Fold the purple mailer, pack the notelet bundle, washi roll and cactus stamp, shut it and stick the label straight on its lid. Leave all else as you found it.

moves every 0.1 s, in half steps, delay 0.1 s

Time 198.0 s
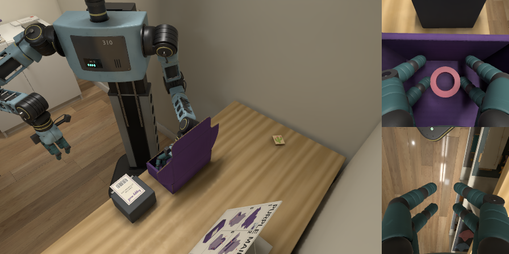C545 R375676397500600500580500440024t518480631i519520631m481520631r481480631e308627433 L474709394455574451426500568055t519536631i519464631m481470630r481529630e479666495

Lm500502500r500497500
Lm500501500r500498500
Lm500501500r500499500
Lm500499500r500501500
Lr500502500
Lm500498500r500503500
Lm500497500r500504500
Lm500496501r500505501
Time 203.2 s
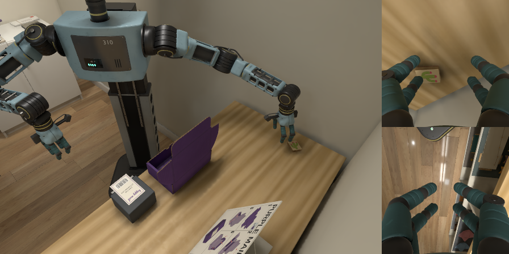C545 R376676397500600500580500440024t518480631i519520631m481520631r481480631e308627433 L606700443515599502490500599073t519545631i519456631m481455631r481544631e535632487

L543528474t500496500i500507500m500506500r500494500
L531540485t500499500i500501500m500500499r500500499
L516546493500498497500t500495500i500507500m500507500r500493500
L507542498t500501500i500498500m500499500r500501500
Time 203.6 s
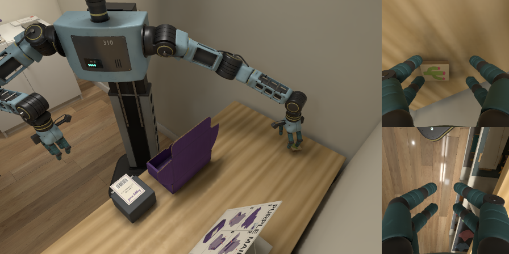C545 R376676397500600500580500440024t518480631i519520631m481520631r481480631e308627433 L612706438516599502485500599068t519543631i519459631m481458631r481542631e538631474

L502534501t500501500
L499524502
L497518503t500494500i500506500m500507500r500494500
Lt500488500i500512500m500513501r500488500
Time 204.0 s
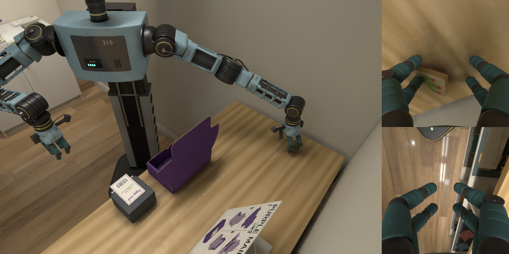C545 R375676397500600500580500440024t518480631i519520631m481520631r481480631e308627433 L613710438517598502485501599069t519543631i519458631m481454631r481542631e538632466

Lt500488500m500513501
Lt500495500i500505500m500513501r500495500
Lt500497500i500504500m500513501r500496500
hold
hold
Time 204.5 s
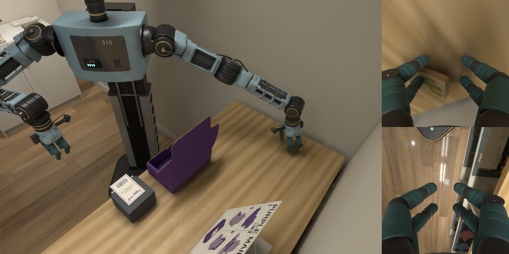C545 R375676397500600500580500440024t518480631i519520631m481520631r481480631e308627433 L614710437518598500485502599046t519531631i519469631m481457631r481531631e537632466

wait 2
Lt500496499i500505499m500506500r500495499
Lt500492498i500511497m500512499r500489497
Lt500489498i500516496m500519499r500484496
Lt500503501i500496501m500515501r500504501
